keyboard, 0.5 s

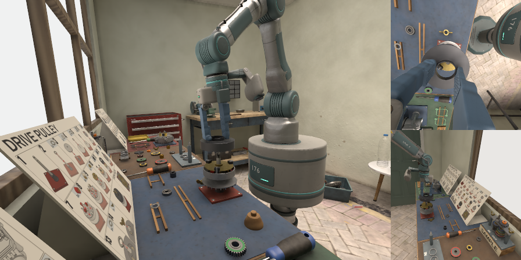R 81 111 565, 10 99 2, 96 -11 24, 43. Base. Camera 300, -1 16 99, 100 5 0

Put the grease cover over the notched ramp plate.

> d1 f6 w2 x10
